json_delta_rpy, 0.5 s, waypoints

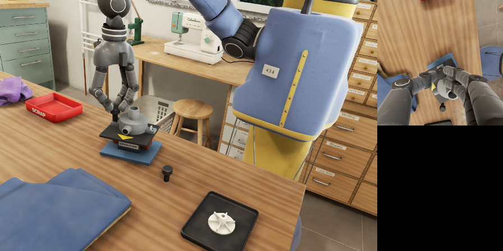R 752 -292 945, 0 -1 -100, -98 21 0, 11, tips 0 -17 176, 15 16 178, -15 16 178. Camera 1272 257 1285, -77 -45 -46, -55 83 11

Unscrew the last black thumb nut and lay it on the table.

{"arm": {"position": {"x": 0.3, "y": -0.2, "z": -4.0}, "rotation": {"roll": 0.0, "pitch": 0.0, "yaw": -0.1}, "grip": 0.15, "thumb": {"thumb_x": 0.0, "thumb_y": -6.8, "thumb_z": 0.2}, "index": {"index_x": 0.0, "index_y": 6.7, "index_z": -0.1}, "middle": {"middle_x": 0.0, "middle_y": 5.8, "middle_z": -0.1}}}
